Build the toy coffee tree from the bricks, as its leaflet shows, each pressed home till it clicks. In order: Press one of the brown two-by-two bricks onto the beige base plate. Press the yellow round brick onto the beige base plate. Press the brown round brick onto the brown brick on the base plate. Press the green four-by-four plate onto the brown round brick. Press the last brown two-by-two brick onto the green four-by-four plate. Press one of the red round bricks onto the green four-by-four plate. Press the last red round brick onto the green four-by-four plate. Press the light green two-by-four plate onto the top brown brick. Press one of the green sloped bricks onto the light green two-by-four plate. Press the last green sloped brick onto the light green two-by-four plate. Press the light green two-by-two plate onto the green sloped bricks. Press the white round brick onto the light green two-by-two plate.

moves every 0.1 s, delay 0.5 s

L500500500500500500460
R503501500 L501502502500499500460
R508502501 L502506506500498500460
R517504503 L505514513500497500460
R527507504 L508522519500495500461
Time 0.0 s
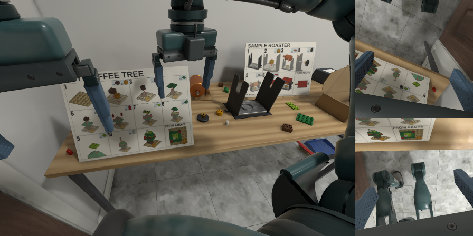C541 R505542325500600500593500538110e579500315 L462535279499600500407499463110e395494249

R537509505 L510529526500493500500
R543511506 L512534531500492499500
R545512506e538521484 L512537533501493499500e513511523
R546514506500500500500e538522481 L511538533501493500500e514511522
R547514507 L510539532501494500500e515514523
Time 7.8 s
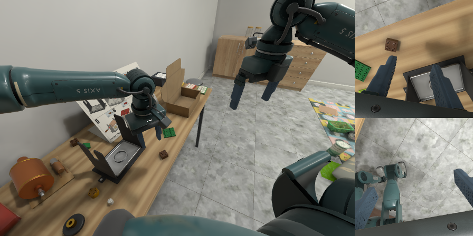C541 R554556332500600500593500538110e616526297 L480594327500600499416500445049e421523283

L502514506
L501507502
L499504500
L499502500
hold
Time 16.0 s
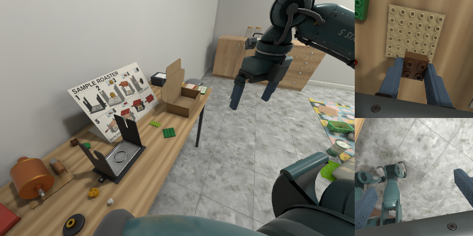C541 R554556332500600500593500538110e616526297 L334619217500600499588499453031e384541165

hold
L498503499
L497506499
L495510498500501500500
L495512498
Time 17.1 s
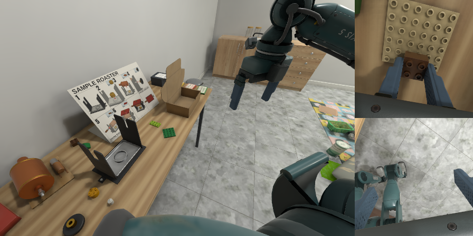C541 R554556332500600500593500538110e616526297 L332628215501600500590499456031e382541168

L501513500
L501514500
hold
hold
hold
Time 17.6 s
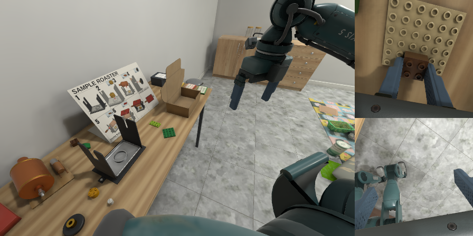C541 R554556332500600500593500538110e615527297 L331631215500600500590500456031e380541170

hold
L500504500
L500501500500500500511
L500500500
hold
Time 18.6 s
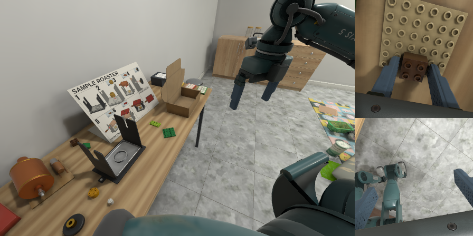C541 R554556332500600500593500538110e616526297 L332633215500600499590500456042e380541170

L500500500500500500461
hold
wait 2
L500500500499500498500
L500501500498500496500
L500502500497500494500
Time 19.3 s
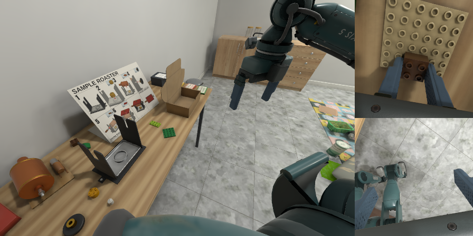C541 R554556332500600500593500538110e616526297 L332633215500600500590500456031e380541170

L500503500497500493500
L500504500497500493500
L500505500497500493500
L500505500496500493500
L500505500496500492500
L500504500496500492500
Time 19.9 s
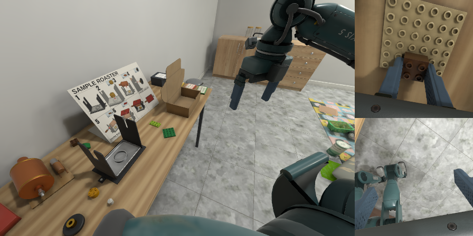C541 R554556332500600500593500538110e615527297 L332633215506600497590493456031e378541173

L500504500496500492500
L500504500496500493500
L500503500496500493500
L500503500497500494500
hold
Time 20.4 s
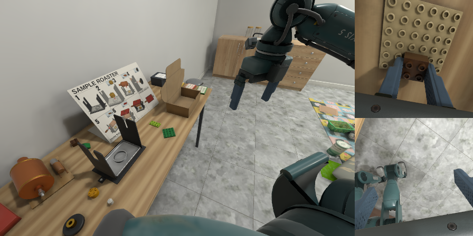C541 R554556332500600500593500538110e615527297 L331632216517598492588481457031e375542180

L501504500
hold
hold
L501502500
L500500500
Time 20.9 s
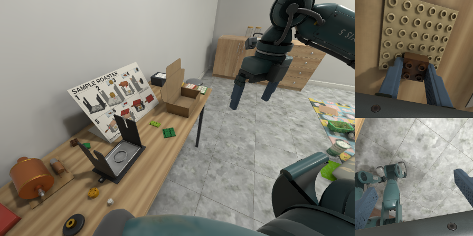C541 R554556332500600500593500538110e615527297 L331631216528595487585469458031e372542188

L500497500500500500500
L500495501501500502500
L502494503503500507500
L503496505505500511500
L504496505507500514500
L504496506507500515500
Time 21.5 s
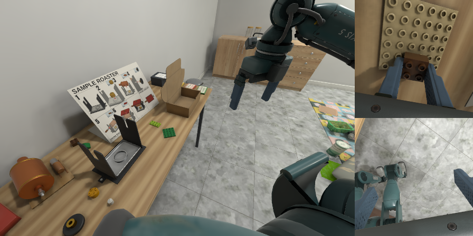C541 R554556332500600500593500538110e616526297 L331631216528595486585469458031e372542188

L503497505506500513500
L502498504504500508500e511502483
L501499502502500504500
hold
hold
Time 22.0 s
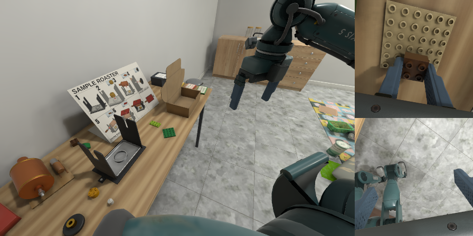C541 R554556332500600500593500538110e616526297 L333629218511599494589487456031e376541177

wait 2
L501504500
L501507500
L500509500
L500509501
L500508501
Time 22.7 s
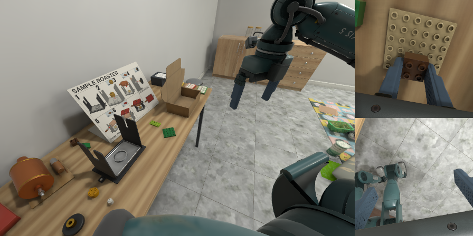C541 R554556332500600500593500538110e616526297 L334627219501600499590499456031e381541169

L500507500
L500507500
L500510500
L500512500
L500514499
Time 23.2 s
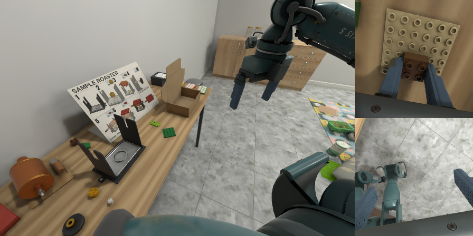C541 R554556332500600500593500538110e616526297 L334631219501600499590499456031e380541171

L500514499500501500500
hold
hold
L500508499
L500502499
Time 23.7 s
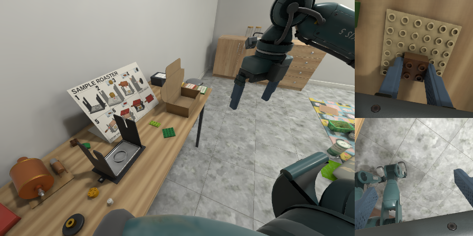C541 R554556332500600500593500538110e615526297 L333632219500600499590500456031e378541172

L500500500500500499500
L500499500
L500498500
L500497500
hold
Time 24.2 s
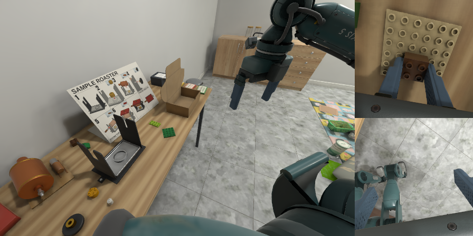C541 R554556332500600500593500538110e615526297 L333631219500600500590500456031e379541171

hold
hold
L500501500
L500503500
L500504500500499500500
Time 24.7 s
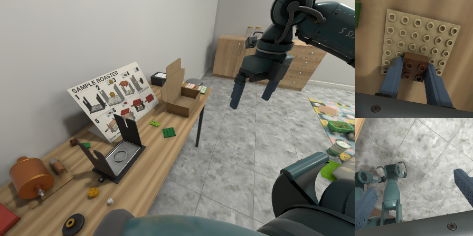C541 R554556332500600500593500538110e616526297 L334631219500600500590499456031e380541171

L500505500
L500507500
L500509500
L500510500
L500510500
hold
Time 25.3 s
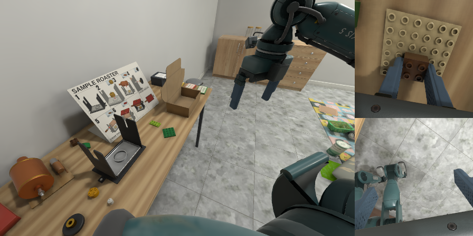C541 R554556332500600500593500538110e616526297 L334632219501600500590499457031e380541171

hold
L500506500
L500502500500500500511
L500501500
L500501500
hold
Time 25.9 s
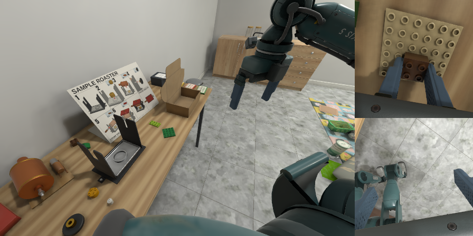C541 R554556332500600500593500538110e615526297 L333633219500600500590500457031e378541172

hold
hold
L500497500
L500492500
L501486501e504501494
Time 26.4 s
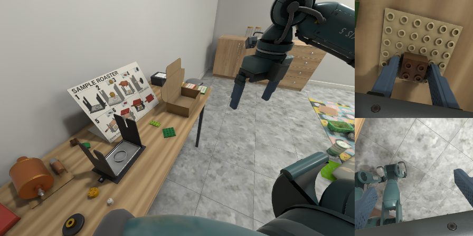C541 R554556332500600500593500538110e616526297 L334633219500600500590500457042e379541172

L504482503500499500500e505502492
L510482509500497500500e505503493
L518484517500494500507
L527489525500490500500
L534494532500488500500
L539497536500487500500
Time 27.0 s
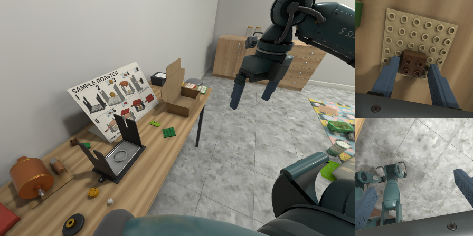C541 R554556332500600500593500538110e616526297 L334629220500600500590500457042e380541170

L540499537500486500500
L542499539500486500500
L541499538500486500500
L542498539501485500500
L542499539501485500500
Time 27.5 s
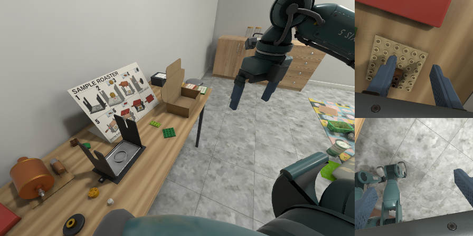C541 R554556332500600500593500538110e616527297 L347623231500600500596500471049e381541169

L541499538501486500500
L541499538500486500500
L542498539500486499500
L542498539501486499500e489500549
L542499538501486500500
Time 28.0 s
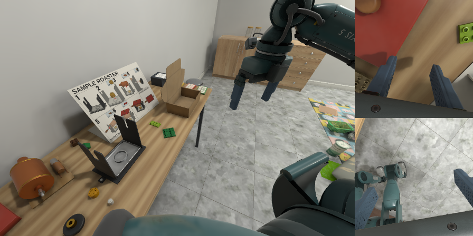C541 R554556332500600500593500538110e616526297 L369622251500600500600500496049e376541179

L541498538501486500500
L542499538500485500500
L541499538500485500500
L541498537501486500500e508500553
L541498536501486499500e512501551
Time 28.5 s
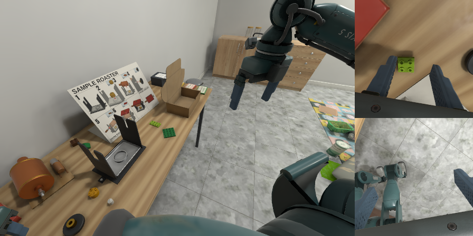C541 R554556332500600500593500538110e616526297 L391621270500600500598500521049e369541200

L535500532501488499500e515502546
L528503526500491500500
L518505516500494500500
L510506509
L504504504501498499500
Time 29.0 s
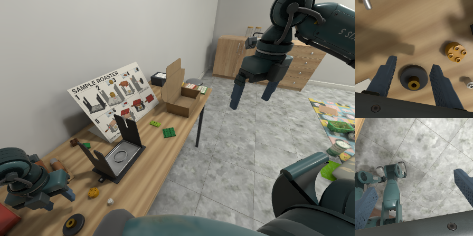C541 R554556332500600500593500538110e616526297 L413620289500600500589500545049e370542229

L501503501
L500502500500500500500
hold
hold
hold
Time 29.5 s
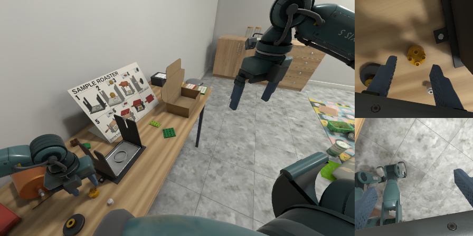C541 R554556332500600500593500538110e616527297 L424622299500600499583500556049e376544246

L501506499
L503514499
L504521500
L503523500501499501500
L501519500
L501512500500500500500
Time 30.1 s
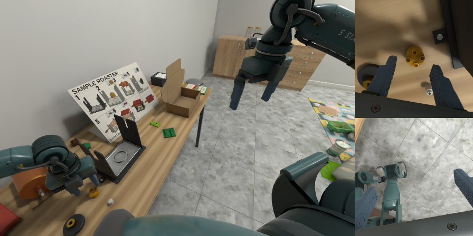C541 R554556332500600500593500538110e616527297 L424623300501600500583500556049e376544246

L500506500
hold
hold
hold
L500500500500500500460
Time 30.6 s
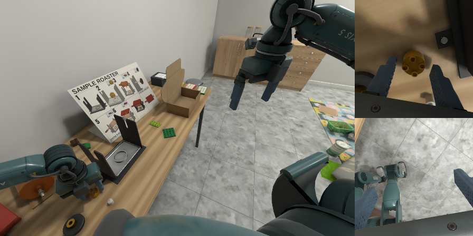C541 R554556332500600500593500538110e616527297 L426632299500600500582500557049e378549248

L500500500500500500460
L500500500500500500460
L500500500500500500464
hold
hold
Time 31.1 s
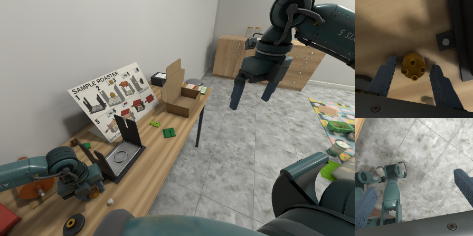C541 R554556332500600500593500538110e616527297 L426634299500600500583500557049e378550248

L500499500
L500497500
L500492500
L500488500
L496485500500499500500
L490482499500497500500
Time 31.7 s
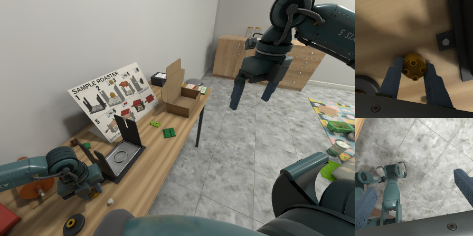C541 R554556332500600500593500538110e616527297 L426634299500600500583500556031e378550248

L481480498500494500500
L471479497500491500500e490487480
L466480497500490500500e489486476
L465482496500490500500
L472486497500492500500
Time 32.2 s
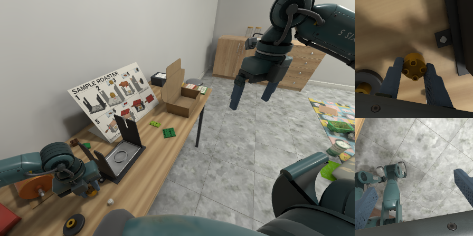C541 R554556332500600500593500538110e616527297 L425628299500600500582500557031e377548247

L480491498500494500500
L488495499500496500500
hold
hold
hold
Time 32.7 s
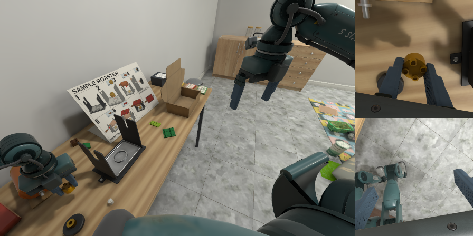C541 R554556332500600500593500538110e616526297 L409618298500600500572500570031e372542237

B499500505
B496501518
L500500500 B493502537
B490503552
B488503561
B488503560
